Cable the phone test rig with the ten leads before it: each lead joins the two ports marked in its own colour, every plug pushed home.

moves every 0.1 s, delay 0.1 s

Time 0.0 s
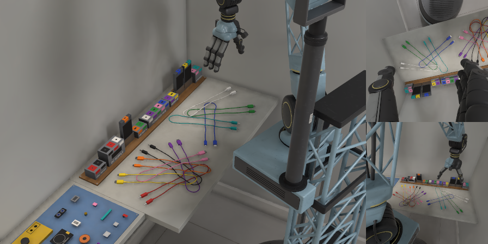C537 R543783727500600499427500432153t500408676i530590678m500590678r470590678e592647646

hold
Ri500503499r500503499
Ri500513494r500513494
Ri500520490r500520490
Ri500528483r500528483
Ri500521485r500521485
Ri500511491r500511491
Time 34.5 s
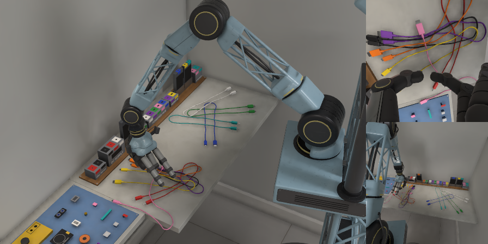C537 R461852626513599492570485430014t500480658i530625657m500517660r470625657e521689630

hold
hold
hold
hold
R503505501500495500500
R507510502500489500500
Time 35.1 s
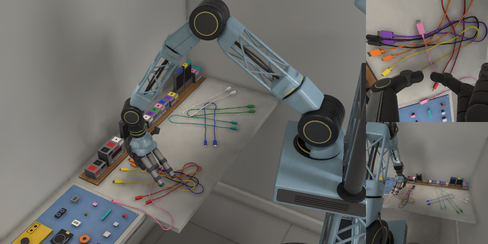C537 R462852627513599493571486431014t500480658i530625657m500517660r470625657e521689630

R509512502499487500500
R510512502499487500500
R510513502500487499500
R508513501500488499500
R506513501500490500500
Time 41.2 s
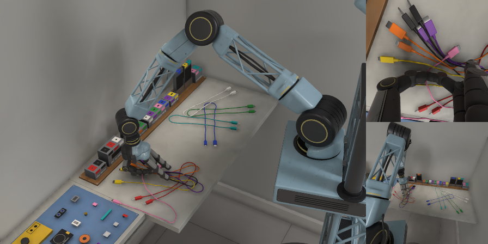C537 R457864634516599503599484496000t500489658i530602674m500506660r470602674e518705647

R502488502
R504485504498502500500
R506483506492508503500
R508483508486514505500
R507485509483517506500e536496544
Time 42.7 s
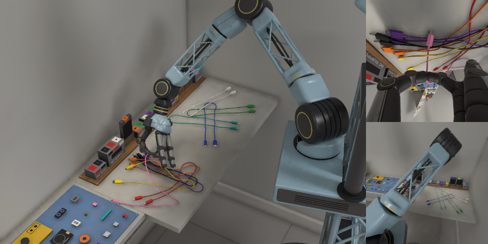C537 R464845641470577444578486439000t500489658i530602674m500506660r470602674e572714700

R504485504496503502500e527511514
R503488503e516506508
R502492502e510504505
Re505503503
hold
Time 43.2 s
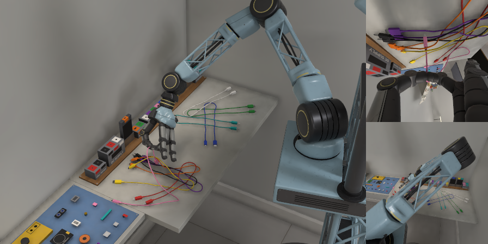C537 R465838643466573441576484436000t500489658i530602674m500506660r470602674e580717704

hold
hold
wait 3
R498499498e500502501
R495499494e499505502
R492499490e496508502
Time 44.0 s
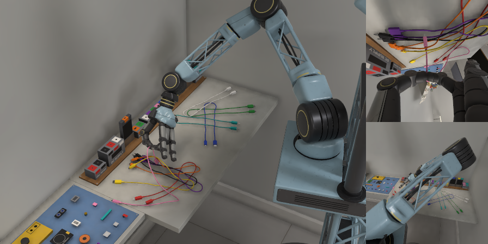C537 R465838642466573441576484437000t500489658i530602674m500506660r470602674e580719704

R490499487e494509502
R490499486e494510502
R489499486e494511502
R489499486e494511502
R489498486e490506499
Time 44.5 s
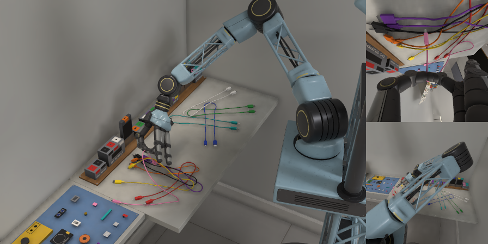C537 R459838636466573441576484437000t500489658i530602674m500506660r470602674e576724705

R490498486e488500496
R491499487e488498495
R494500490e491499496
R496500494e495499498
Re498500499
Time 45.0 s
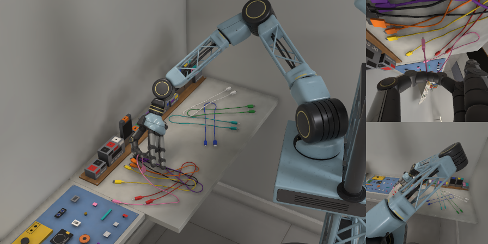C537 R455838630466573441576484437000t500489658i530602674m500506660r470602674e571724703

hold
hold
hold
hold
hold
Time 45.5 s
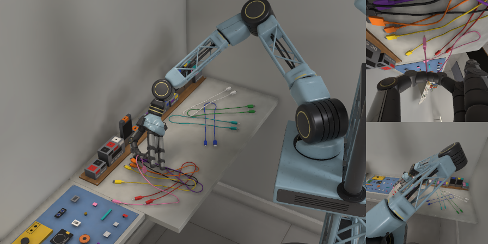C537 R455837629466573441576484437000t500489658i530602674m500506660r470602674e571724703

hold
R497499495501499500500
R494499490503495500500
R489500484507486499500
R485500481511477499500
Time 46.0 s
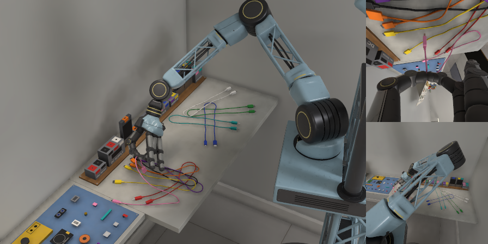C537 R453837626472576442581487443000t500489658i530602674m500506660r470602674e565723700

R484500479515472498500
R486501480516469498500
R488502482517468498500
R488503483517468498500e453502467
R489504483517468498500e456509469
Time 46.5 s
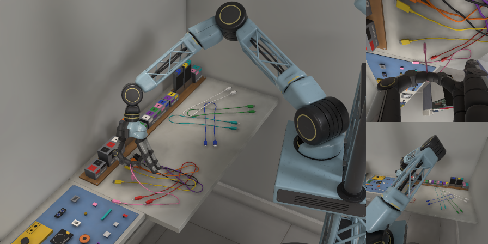C537 R447839616502590457599494492000t500489658i530602674m500506660r470602674e541721684

R490507484516468498500
R491510485515471498500
R493511484515473499500e467516473
R496514486513476499500e476537490
R500522489510481499500e482547499
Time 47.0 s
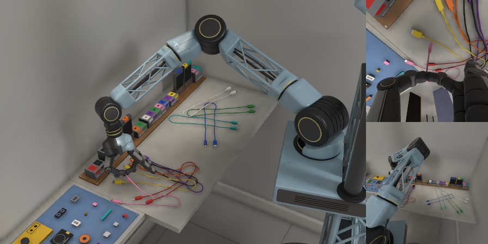C537 R443844609519597487591487540000t500489658i530602674m500506660r470602674e523730671

R504526492507488500500e489546504
R509526494e497534507
R514525499e503521509
R517524502500500500500e506510509
R518522503e506509509
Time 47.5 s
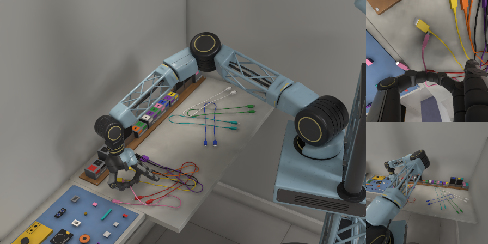C537 R448856607520598495586484549000t500489658i530602674m500506660r470602674e521745674

R518519503
R516515503
R512510502
R506505501t500512492i500503498m500480486r500508495
Rt500503496i500513491m500493493
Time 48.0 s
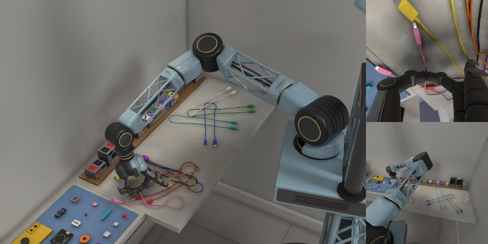C537 R455864608520598495586485549000t500489658i530601674m500506660r470603674e524748678

R501500500t500492500i500521485m500508499r500516489
Rt500488501i500519487m500514500r500519485
Rt500487501i500512491m500515501r500515488
Rt500492500i500506494r500509492
Rt500497500i500505495m500503501
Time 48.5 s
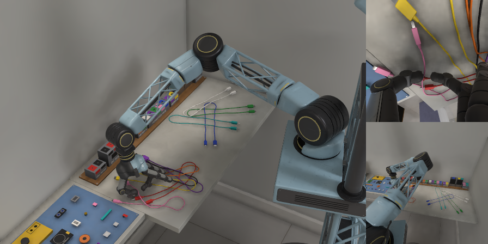C537 R456864608521598495586484549021t500477658i530621661m500521660r470623658e524748678

Ri500504496
Rm500499500
Rt500501500
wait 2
R497498498t500499500m500501500
R494496496
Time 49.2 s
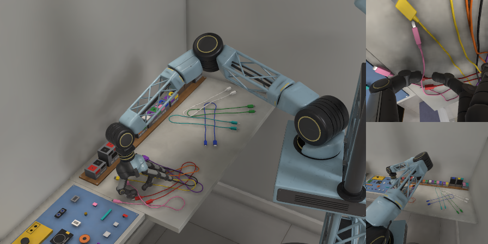C537 R455864608521598495586484549021t500477658i530624657m500521660r470625657e524748678

R495492497
R498487499
R500480501e504490502
R502476502t500502500m500498500e506487503
R506477505500504499500t500501500e509487506
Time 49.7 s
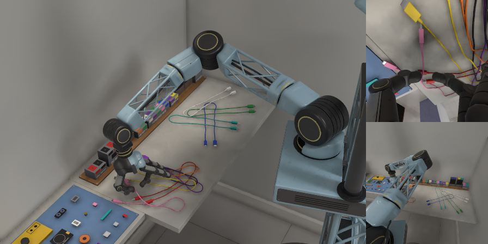C537 R454856607520598495586484549022t500476658i530624657m500521660r470625657e524743677

R510480508500510497500t500505498i500498502m500491496r500497503e511488508
R513486514500520494500t500501500i500501500m500499500r500500501e514492512
R516489518500529492500m500499500e518493515
R518492519500534492500t500507497i500497503m500489495r500498501
R517494518501535492500t500500501i500499500m500500501r500501499
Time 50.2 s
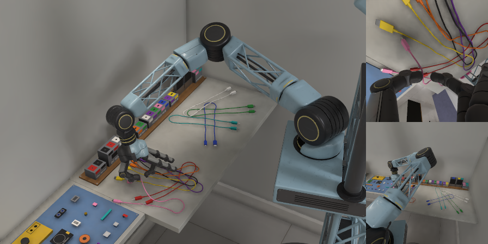C537 R461849614526596487596475512013t500480657i530624657m500515658r470623659e533738684

R516496517503535493500t500502500i500499500m500498500r500502498
R515497515504535494500t500499501i500502498m500505503r500505496e519485511
R514498514504535495500t500500501r500504496e521485512
R514498514505534496500r500503497e521483510
R514499513505534498500r500501499
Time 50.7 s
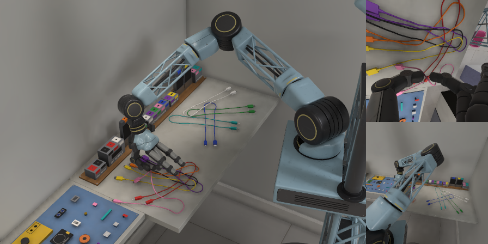C537 R469847622524594477581468451012t500481658i530625657m500516660r470624657e543729690

R514500513506535499500
R514501513506535500500
R513502512506535500500e519470499
R514503511506535502500e518469496
R514506512506534503500
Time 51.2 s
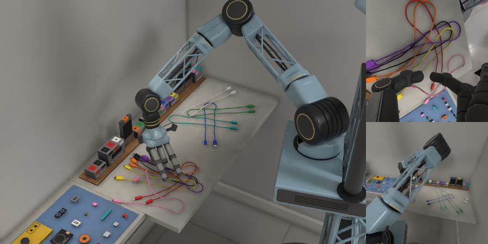C537 R475848629509597478534476409013t500481658i530625657m500516660r470625657e553714690

R514511511506532504500
R512515510505529504500
R509517507503519503500
R505516504502509501500
R502511502
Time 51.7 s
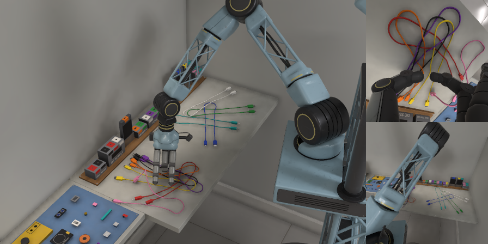C537 R480856633496599484495484401013t500481658i530625657m500516660r470625657e553702683

hold
hold
hold
hold
hold
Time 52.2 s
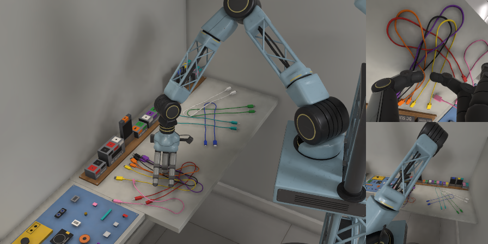C537 R480857633496599485494485401013t500481658i530625657m500516660r470625657e553703683

hold
R501499500500499500500
R508492501500496500500t500499500m500502501
R518485502500491500500e520492508
R534481503500480500500e532490513
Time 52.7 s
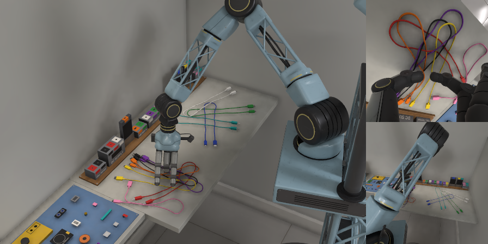C537 R484853634497599485501485401014t500480658i530625657m500517660r470625657e557701684

R548483503500470500500e539493516
R551497503500468499500e533500516
R545511503500472499500e521509516
R527520502500483499500
R512519501
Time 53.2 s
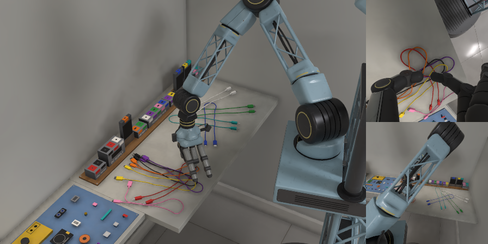C537 R505853636503599485545485412015t500480658i530625657m500518660r470625657e570701691

R503512499500499499500
hold
R500500500
hold
hold
R500500500
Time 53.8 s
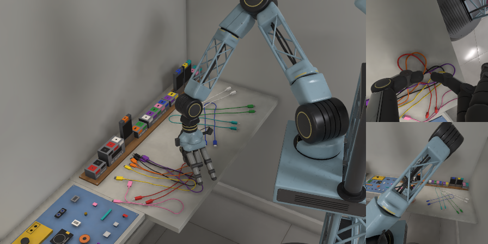C537 R506857635504599485546484413015t500480658i530625657m500518660r470625657e568703692

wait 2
R503503501500493500500t500501500m500499500
R506506503500486500500
R508508504500482500500
R508508504500482500500
R508508503500483500500e502512507
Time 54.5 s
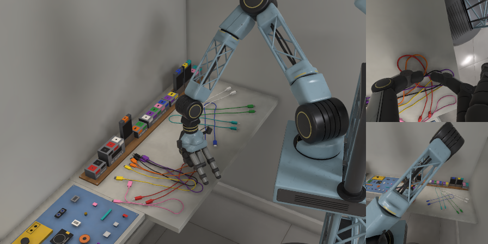C537 R509859637507599486563484424013t500481658i530625657m500517660r470625657e569706694

R507509503500484500500
R506509502500486500500
R504508502500490499500
R503507501501494499500
R501506501
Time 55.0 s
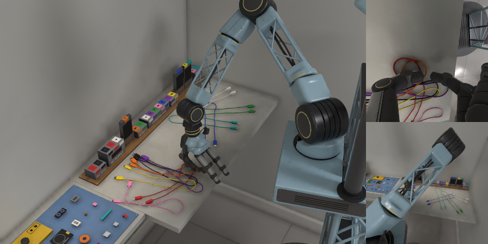C537 R512863638510599487579484440013t500481658i530625657m500517660r470625657e568711696

R500506500
R500506500
R500506500
R500505500
R500505499
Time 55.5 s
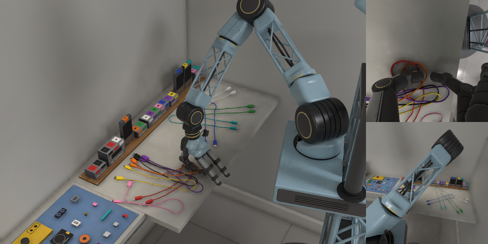C537 R512866638511599488580484442012t500482657i530625657m500517660r470625657e566713696

R501505499
R501504499499500500500t500498503
hold
Rt500497504
hold
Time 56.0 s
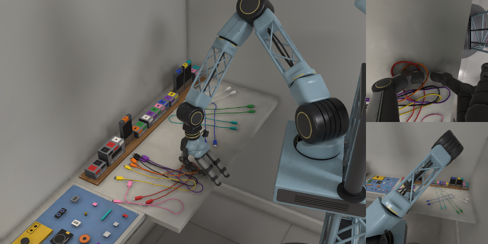C537 R512867638510599488580485442012t500482656i530625657m500517660r470625657e566713696

Rt500496505
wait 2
R501503499t500495505
R501501499t500498504m500498500
Rt500502502m500495500
Rt500503501m500495500
Rt500504501m500495500
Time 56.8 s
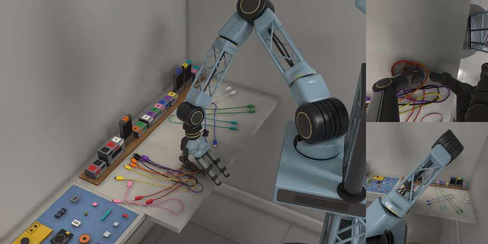C537 R512866638510599488580485442007t500483657i530625657m500513660r470625657e567712696

Rt500498501m500495500
Rm500494500
Rm500494500
Rm500494499
Rt500501501m500496498
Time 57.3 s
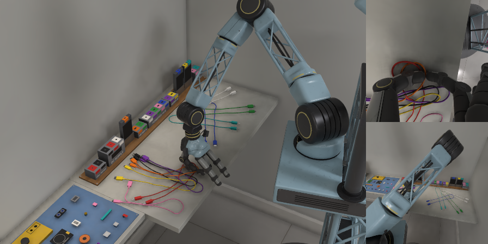C537 R512867638511599488580484442000t500484656i530625657m500506661r470625657e566713696

R500499499t500506498i500494505m500490493r500495504
R501497500t500510496i500493506m500484489r500493506e504500502
R504497501t500511495i500492506m500482487r500493506e505500502
R509498503t500511495i500492506r500492506e507498502
R514499505500497500500i500492506m500482488r500492506e511496503
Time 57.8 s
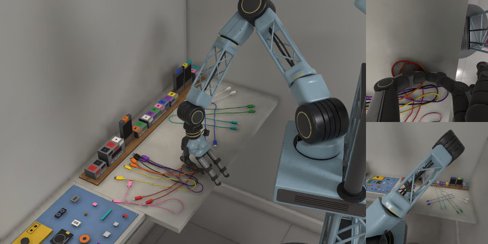C537 R514866639511599488580484442000t500486656i530616664m500505660r470617664e568712697

R519499508500492500500i500492505r500492506e514496504
R521499509500487500500i500492505r500492505e515496504
R521499510500483500500i500492505m500481487r500492505e513497503
R521500510500481499500i500492505r500492505e512497503
R520500511501482499500i500492505r500492504e512497503
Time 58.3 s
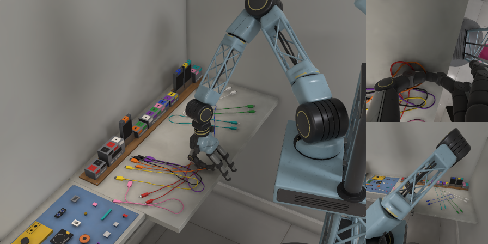C537 R524865643513599491592484463000t500487657i530604672m500505660r470605672e576710699

R519500511501487500500t500511494i500492504e513497502
R518500509500492500500
R513500507r500496502
R508500505i500498501r500496502
hold
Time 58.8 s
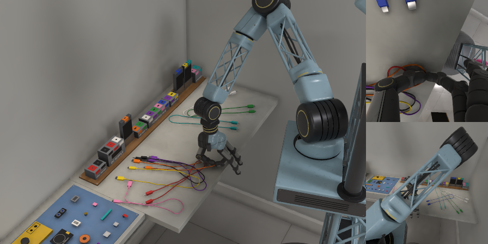C537 R532865648514599493596484476000t500487657i530596676m500505660r470596676e582708700

hold
hold
hold
hold
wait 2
R501502500
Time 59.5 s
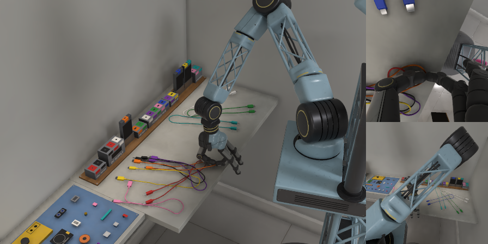C537 R532865648514599493596484476000t500487657i530595676m500505660r470595676e582708700

R501503500
Rt500506496i500507496m500489491r500507496
Rt500498500i500517491m500503497r500517491
R500500500t500492501i500522486m500513499r500522487
Rt500491501i500520487m500515500r500519487
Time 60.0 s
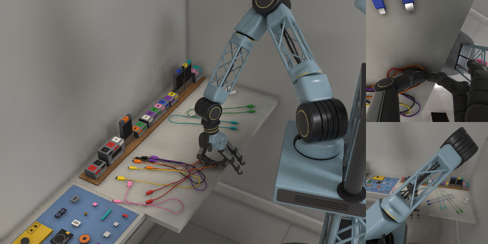C537 R532866648514599493596484476002t500484657i530610668m500509659r470610668e582709700

Rt500492501i500515489m500513501r500512490
Rt500496501m500505501r500509493
Rt500499500
hold
Ri500502498
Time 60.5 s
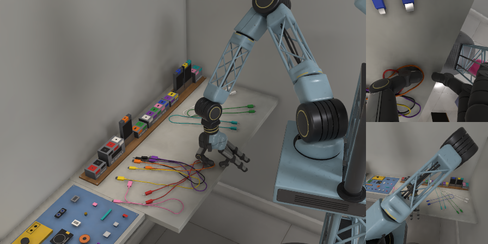C537 R532866648514599493596484476019t500478657i530623659m500520660r470625657e581709700

hold
hold
R500494500t500499501i500503497m500501500
R500488499
R500482499
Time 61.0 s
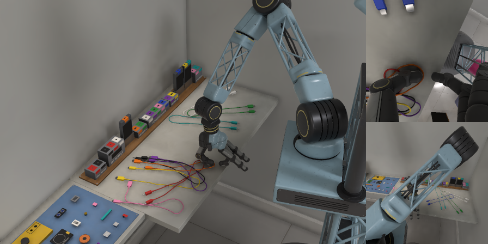C537 R532864648514599493596484476020t500477658i530622659m500520660r470625657e582707699

R499479500t500502500i500502498m500498500e510485494
R494477501499504498500t500502499m500497499e509489496
R487478501498509495500t500509496i500499500m500486493r500495504
R476481502496520493500t500502500i500503497m500498500r500499500
R468483502495530491500t500505498i500502498m500492497r500498502
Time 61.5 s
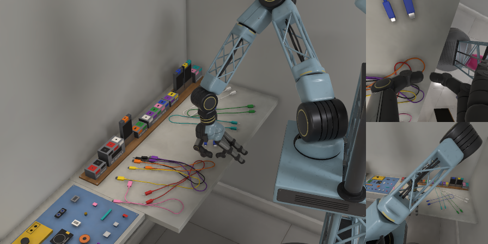C537 R527853648518598488590478462007t500482656i530619662m500512657r470622659e585702697

R465486502497536492500t500498502i500503497m500505504r500503498e489506500
R466490501500537495500i500503497e488500496
R468495500504537500500i500503497r500501499e488490490
R469499501506537503500i500503497
R470507500507534506500m500501500
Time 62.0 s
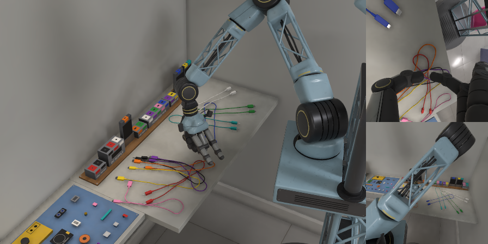C537 R509848649513597478546475415013t500481658i530617664m500517660r470623658e578699693

R473515500508530507500i500505496r500502498
R483519500505518506500
R492518499502507504500i500506495
R499512500i500505496
Ri500504496
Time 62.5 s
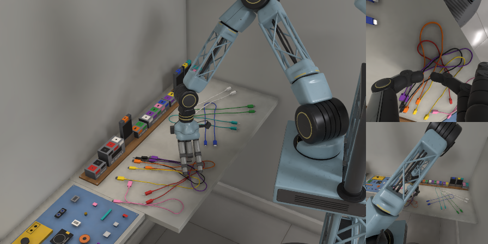C537 R501856649500599483520484403014t500480658i530621660m500517660r470622659e568696687

R500500500501500500500
hold
hold
hold
R501500499
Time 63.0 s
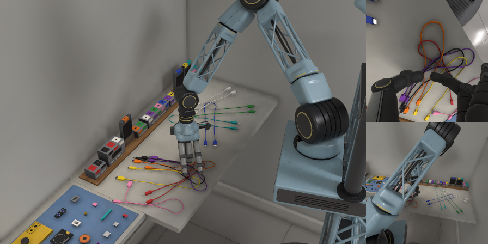C537 R501856649500599484520485403014t500480658i530624657m500517660r470622659e567696687

hold
hold
hold
R494494502t500497500m500503500
R486487504500501500500t500495500m500505500
R472483508500507500500m500505500
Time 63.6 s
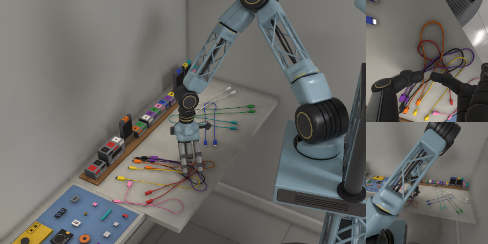C537 R499855649500599484520485403016t500479658i530624657m500519660r470622659e568695687

R460483512500514500500e493502498
R453487514500520500500
R453493514500524500500
R457505512500523501500
R465517510500519501500
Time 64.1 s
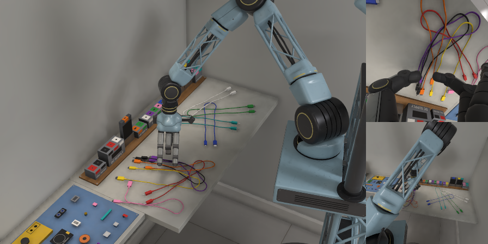C537 R478849655496599485489484402024t500476658i530624657m500523660r470622659e559698684

R479521507500511501500
R492517503
R500509501
hold
R500500500
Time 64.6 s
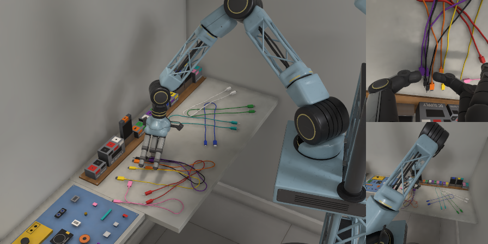C537 R470857658493599485476484404024t500476658i530624657m500523660r470622659e553703683

hold
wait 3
R504504499500501500500t500501500m500499500
R509508499
R512510499
R512510499500501500500
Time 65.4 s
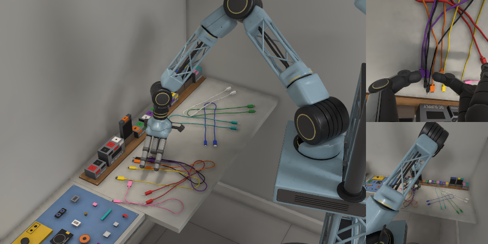C537 R472858657493599486475484404023t500476658i530624657m500522660r470622659e553703683

R510510498
R508510498
R505510499
R503509500
R500507500e499506503
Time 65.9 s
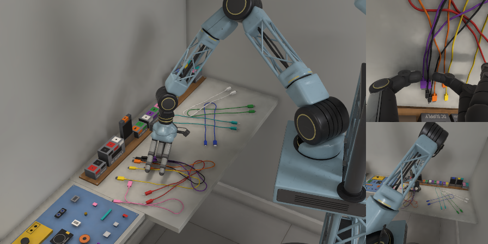C537 R477864657493599486475484405022t500477658i530624657m500522660r470622659e552704684

R500506500
R500506501
R500505500
R500504499
R500503499t500499500
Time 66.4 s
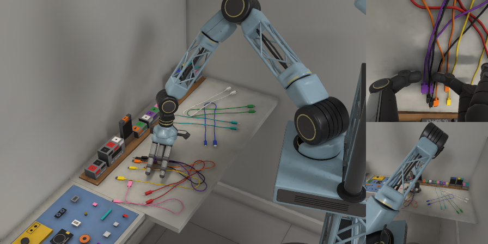C537 R477867657493599486475484405022t500477658i530624657m500522660r470622659e551706684

hold
R500503499t500499501
hold
hold
Rt500498502
Rt500498503
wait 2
